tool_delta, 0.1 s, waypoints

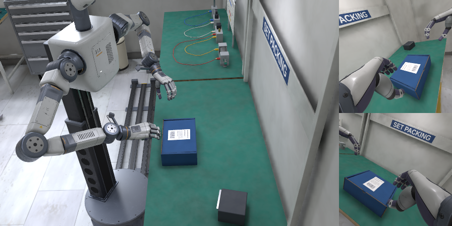R -164 1057 1171, 38 85 36, 88 -45 15, 45, tips 15 17 124, 21 77 126, 4 77 125, -13 77 122, -28 80 110. L -102 1055 1465, 5 91 -42, -70 33 63, 60, tips 15 -9 124, 21 -84 126, 4 -84 125, -12 -84 122, -27 -87 109. Base. Camera 2064, -5 62 78, 100 7 0

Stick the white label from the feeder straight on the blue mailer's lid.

done
